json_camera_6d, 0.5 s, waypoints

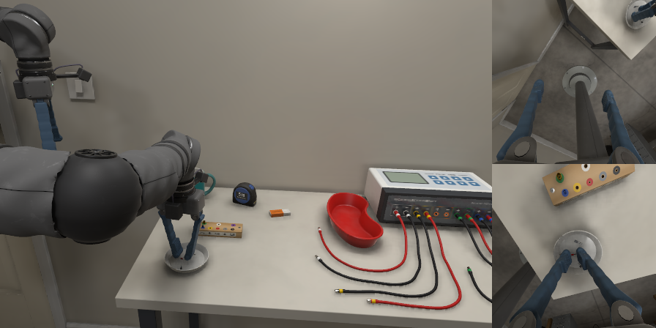R -148 207 790, -3 92 39, 97 12 -22, 12. L -448 -42 774, -2 92 39, 43 36 -83, 124. Camera 1347, 2 -92 -39
{"right": {"position": [-0.148, 0.207, 0.790], "rotation": [0.246, -0.376, 0.893, 0.969, 0.121, -0.216], "gripper": 0.012}, "left": {"position": [-0.448, -0.042, 0.774], "rotation": [0.904, -0.147, 0.401, 0.426, 0.359, -0.830], "gripper": 0.124}}

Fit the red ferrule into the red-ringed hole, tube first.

{"right": {"position": [-0.156, 0.209, 0.794], "rotation": [0.246, -0.376, 0.893, 0.969, 0.121, -0.216], "gripper": 0.012}, "left": {"position": [-0.448, -0.042, 0.773], "rotation": [0.904, -0.147, 0.401, 0.426, 0.359, -0.830], "gripper": 0.124}}
